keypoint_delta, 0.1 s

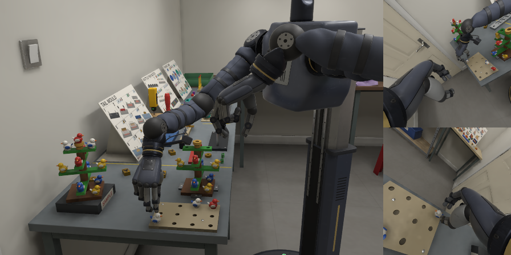R -122 502 830, 0 100 1, -15 1 -99, 25, tips 15 27 125, 24 67 126, 6 67 125, -10 40 66, -21 39 60. L 91 242 706, 0 100 1, 98 0 -18, 28, tips 15 -25 124, 23 -68 126, 6 -69 126, -10 -40 66, -21 -39 59. Base. Camera 1374, -1 31 95, 100 3 0

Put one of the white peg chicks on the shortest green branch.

R500506500501500504499500495t500499500i500500500m500500500r500500500l500500500 L500500500t500501500m500500500r500500500l500500500 B500500500
